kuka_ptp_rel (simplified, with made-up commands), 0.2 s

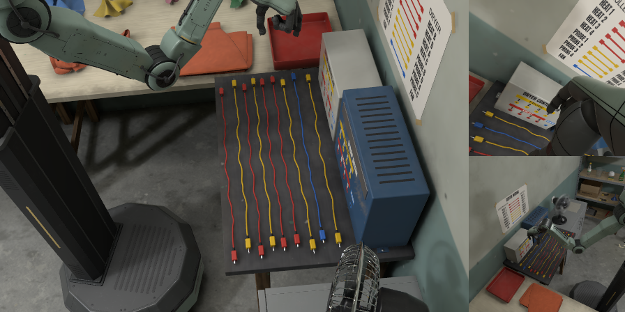R joints -41 34 105 -25 -108 25, 587 353 303, 0 -3 -100, 100 1 0, 50, tips 20 8 149, 20 103 150, 8 53 90, -13 48 80. Torso joints 752. Base. Camera 713 -761 1222, -16 58 -80, 98 17 -7

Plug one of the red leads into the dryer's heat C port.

PTP_REL {A1 3.28, A2 -1.90, A3 1.18, A4 -1.11, A5 0.76, A6 -6.08}
GRIP(36.2)
SET_thumb({thumb_x 0.8, thumb_y 6.6, thumb_z 0.1})
SET_index({index_x 0.8, index_y -6.7, index_z 0.1})
